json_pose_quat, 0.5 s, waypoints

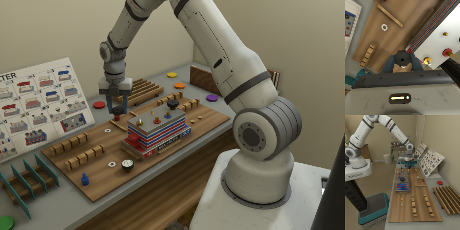R 582 -243 161, 0 0 -100, -95 -32 0, 44. Base. Camera 55 580 703, 31 -81 -50, -93 -36 1
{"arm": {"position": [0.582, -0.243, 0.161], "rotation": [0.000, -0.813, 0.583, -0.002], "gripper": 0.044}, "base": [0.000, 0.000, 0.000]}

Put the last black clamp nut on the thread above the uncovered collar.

{"arm": {"position": [0.509, -0.241, 0.185], "rotation": [-0.001, -0.902, 0.433, 0.000], "gripper": 0.034}}
